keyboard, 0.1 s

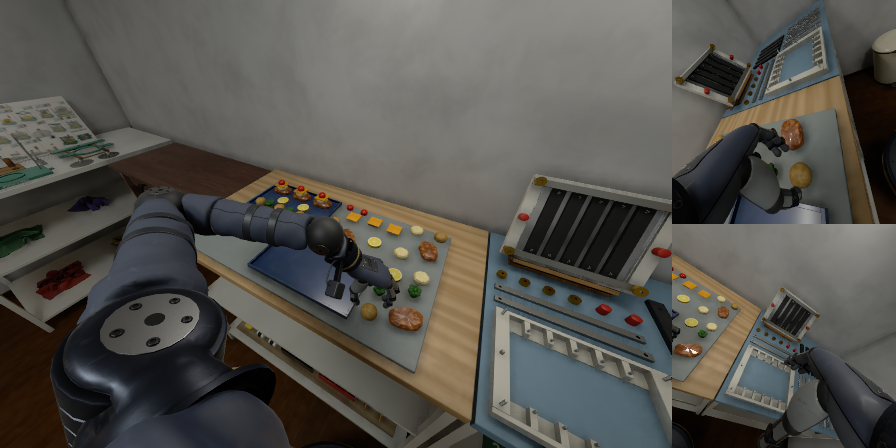R 297 192 40, 0 100 1, 65 0 76, 96, tips 15 -12 123, 21 106 124, 4 106 125, -13 107 122, -28 104 102. L 83 486 306, 0 100 0, -100 0 -1, 53, tips 15 -14 124, 23 -81 125, 6 -82 125, -10 -40 66, -21 -39 59. Base. Camera 559, 0 63 77, 100 0 0

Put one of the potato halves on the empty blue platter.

R> d1 s1 L> f1 z3
